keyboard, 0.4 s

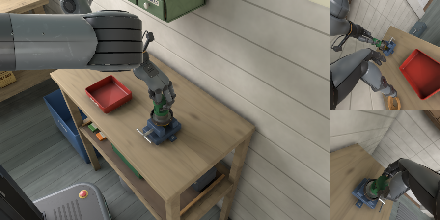R -41 634 644, 0 100 0, 73 0 -68, 43, tips 17 17 124, 26 77 125, 6 76 124, -13 40 66. L -216 621 845, 27 94 20, -59 0 81, 88, tips 17 5 124, 28 -99 125, 6 -99 125, -13 -40 67. Base. Camera 788, -3 73 69, 100 4 0

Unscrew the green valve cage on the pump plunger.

R> q47 x16 thumb 0 0 1 index 0 -1 0 middle 0 -3 0 ring 0 0 -2 L> x1
